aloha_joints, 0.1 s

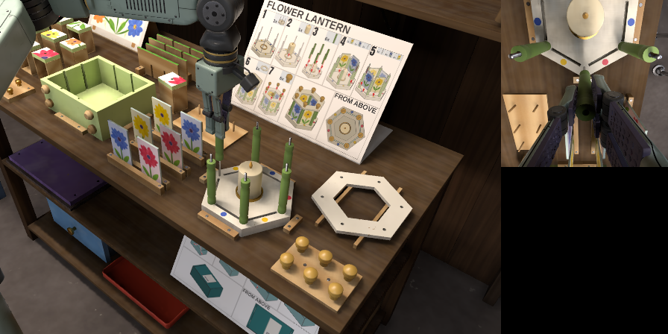R joints -17 104 84 106 74 92 23, 602 -292 161, -1 0 -100, -92 40 1, 15. Torso joints 618. Camera -140 -526 701, 75 17 -64, 25 -97 4
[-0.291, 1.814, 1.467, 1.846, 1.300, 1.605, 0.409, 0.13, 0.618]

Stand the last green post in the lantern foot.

[-0.294, 1.770, 1.526, 1.875, 1.361, 1.553, 0.397, 0.00, 0.618]
